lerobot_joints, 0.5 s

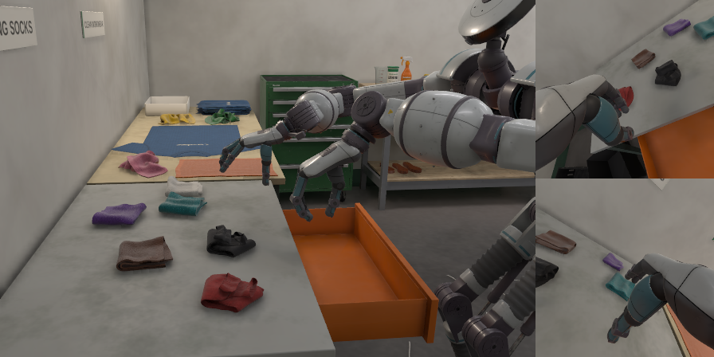R joints 102 49 -79 114 25 -76 77, 814 -177 936, 31 -4 -95, 94 -14 31, 119, tips 22 -12 153, 29 127 154, 6 128 154. L joints 119 66 -88 125 56 -75 67, 683 259 975, 0 0 -100, -100 -7 0, 34, tips 21 -31 153, 30 -85 154, 6 -85 155. Torso joints 394. Base. Camera 947 1321 1394, -13 -94 -30, -99 13 1
{"right_j1.pos": 102.4, "right_j2.pos": 49.4, "right_j3.pos": -78.6, "right_j4.pos": 114.1, "right_j5.pos": 25.3, "right_j6.pos": -76.3, "right_j7.pos": 77.4, "right_grip.pos": 100, "right_thumb_x.pos": 21.7, "right_thumb_y.pos": -11.5, "right_thumb_z.pos": 152.6, "right_index_x.pos": 29.5, "right_index_y.pos": 127.4, "right_index_z.pos": 154.2, "right_middle_x.pos": 6.1, "right_middle_y.pos": 128.2, "right_middle_z.pos": 154.1, "left_j1.pos": 119.1, "left_j2.pos": 65.6, "left_j3.pos": -88.2, "left_j4.pos": 124.8, "left_j5.pos": 56.3, "left_j6.pos": -75.1, "left_j7.pos": 67.2, "left_grip.pos": 28, "left_thumb_x.pos": 21.4, "left_thumb_y.pos": -31.0, "left_thumb_z.pos": 153.1, "left_index_x.pos": 29.7, "left_index_y.pos": -85.0, "left_index_z.pos": 154.4, "left_middle_x.pos": 5.9, "left_middle_y.pos": -85.3, "left_middle_z.pos": 154.6, "t1.pos": 394.3, "forward.pos": 0.0, "left.pos": 0.0, "turn_left.pos": 0.0}

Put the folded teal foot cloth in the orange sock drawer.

{"right_j1.pos": 103.2, "right_j2.pos": 47.5, "right_j3.pos": -78.6, "right_j4.pos": 106.7, "right_j5.pos": 29.6, "right_j6.pos": -72.9, "right_j7.pos": 74.0, "right_grip.pos": 89, "right_thumb_x.pos": 21.7, "right_thumb_y.pos": -4.9, "right_thumb_z.pos": 152.8, "right_index_x.pos": 29.4, "right_index_y.pos": 119.4, "right_index_z.pos": 153.9, "right_middle_x.pos": 6.1, "right_middle_y.pos": 120.8, "right_middle_z.pos": 154.1, "left_j1.pos": 119.0, "left_j2.pos": 65.6, "left_j3.pos": -88.2, "left_j4.pos": 124.7, "left_j5.pos": 56.3, "left_j6.pos": -75.0, "left_j7.pos": 67.2, "left_grip.pos": 28, "left_thumb_x.pos": 21.5, "left_thumb_y.pos": -30.6, "left_thumb_z.pos": 153.2, "left_index_x.pos": 29.7, "left_index_y.pos": -84.8, "left_index_z.pos": 154.4, "left_middle_x.pos": 5.9, "left_middle_y.pos": -85.5, "left_middle_z.pos": 154.7, "t1.pos": 394.7, "forward.pos": 0.0, "left.pos": 0.0, "turn_left.pos": 0.0}
